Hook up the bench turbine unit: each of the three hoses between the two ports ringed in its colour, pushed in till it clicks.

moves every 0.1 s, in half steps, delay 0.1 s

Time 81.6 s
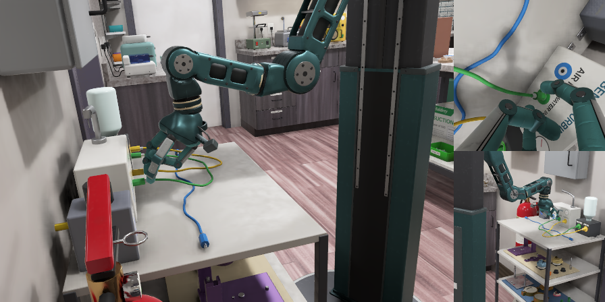C519 R457572430444580479425440473041t500530606i524514652m476514652e537528459

R562490442496432508500
R544496436498430502500
R531500431502430500500
R521500427504430498500
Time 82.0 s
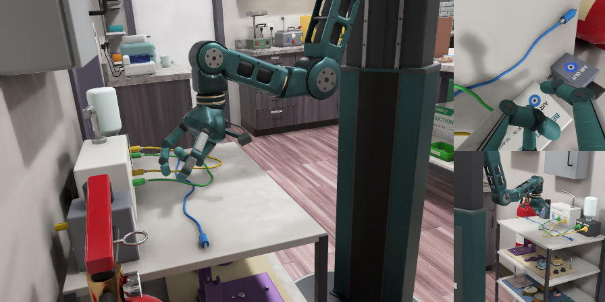C519 R470569417455574451449433446040t500530606i524514652m476514652e546532461

R519500425508430496500
R521502423512430496500
R525506421514430497500
R527514421516434499500
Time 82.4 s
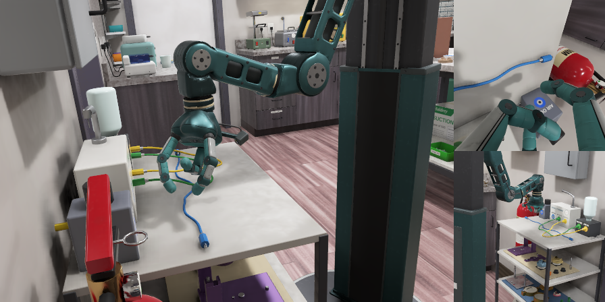C519 R476569401485578439482438424041t500530606i524514652m476514652e538527453

R527522429518440501500
R518532453516454501500
R505534476512470500500
R498522492506486502500
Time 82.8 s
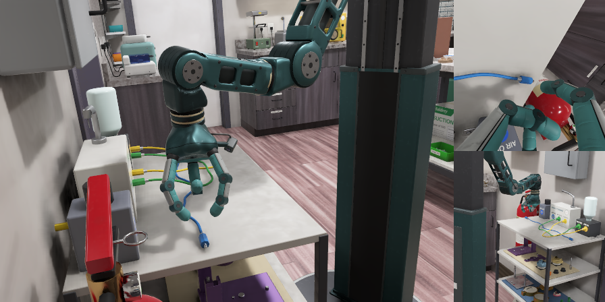C519 R481574387510585448516447417040t500530606i524514652m476514652e531520442

R498506498502496502500
hold
hold
R500514502500504500500
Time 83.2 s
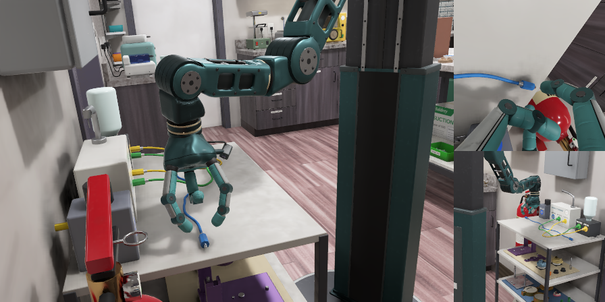C519 R481577386513587452522450416040t500530606i524514652m476514652e530519440

R500530504500506500500
R500536504
R502532504500504500500
R502518502
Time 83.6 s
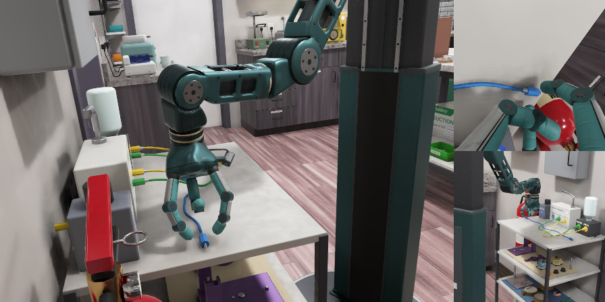C519 R481582387512587451520450416041t500530606i524514652m476514652e530519440

hold
R500500500
hold
Ri491495500m509495500
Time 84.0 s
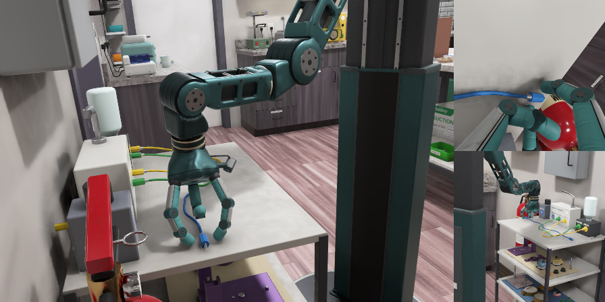C519 R482584387511587451519450416040t500530606i524514652m476514652e531519440

Ri487493496m513493496
Ri484491492m516491492
Ri484491491m516491491
Ri485491490m515491490
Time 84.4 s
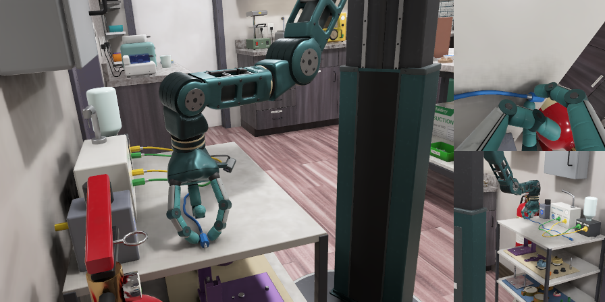C519 R481584387511587451519450416024t500530606i513508649m486508649e530519440

Ri485491490m515491490
hold
Rt500500499
Rt500499498
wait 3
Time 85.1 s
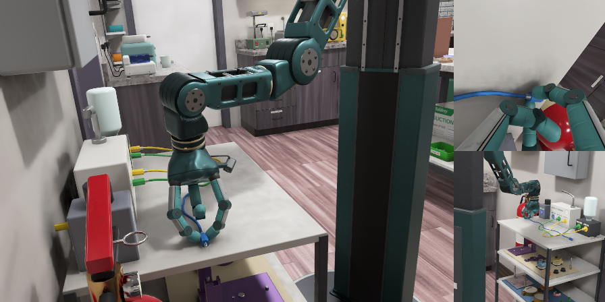C519 R482584387511587451519450415022t500529604i512507648m488507648e531519440

R500486500500508500500
R502474500500518500500
R500474500500532500500
R498482502500544500500
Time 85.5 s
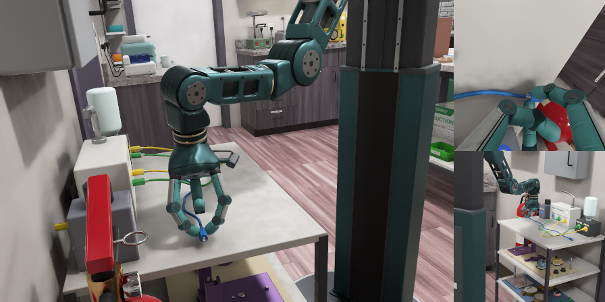C519 R482581387507587451511450414021t500529604i512507648m488507648e531520441

R498488502500550500500
R496492500500554500500
R494494498500554500500
R494498498500552500500
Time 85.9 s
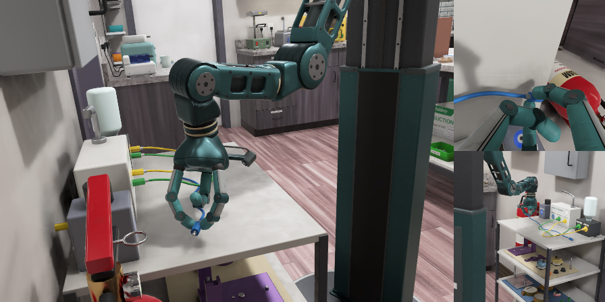C519 R480578387488587452479450416021t500529604i512507648m488507648e534522442

R492500498500552500500
R490498498498554500500
R488498498498554500500
R488500496500552498500
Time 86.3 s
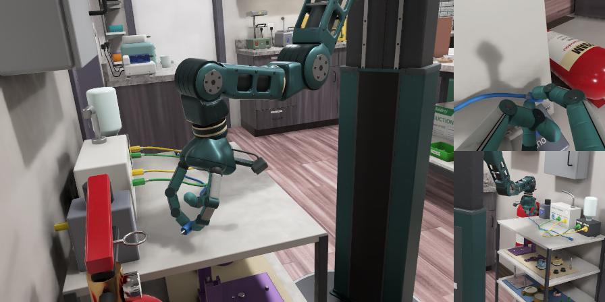C519 R478578387470586459449450430021t500529604i512507648m488507648e536523441

R486500493500552498500
R484502493500554500500
R482502493500554500500
R484500493500552500500
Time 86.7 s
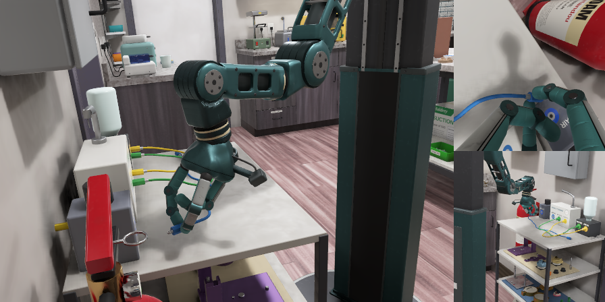C519 R475578386458587474426450455021t500528604i512507648m488507648e535521439

R486500495500542500500
R490502496500532500500
R494502498500518500500
hold
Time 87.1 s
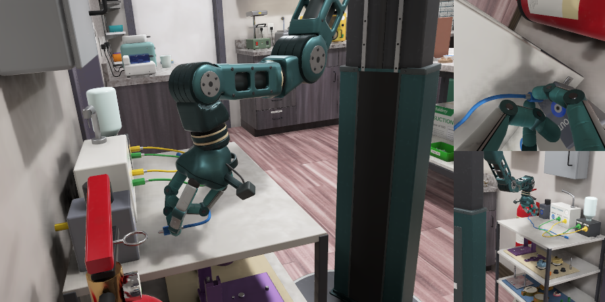C519 R472579385452587487416450477021t500529604i512507648m488507648e533518435

hold
hold
R486488503
R472480505500498498500
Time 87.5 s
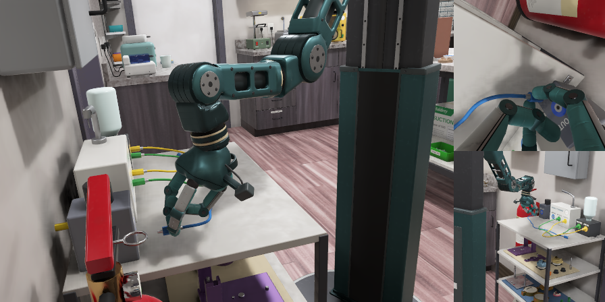C519 R472579385452587487416450478021t500528604i512507648m488507648e532518435

R468480503
R474486501
R478492499
R480496495
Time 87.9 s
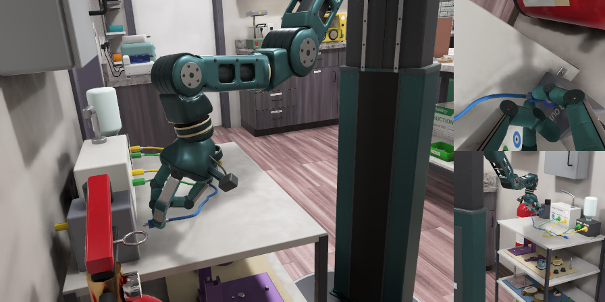C519 R465575386453587487416451477021t500529604i512507648m488507648e528514433

R482498495
R484498495
R486500495
R482498495500500500500
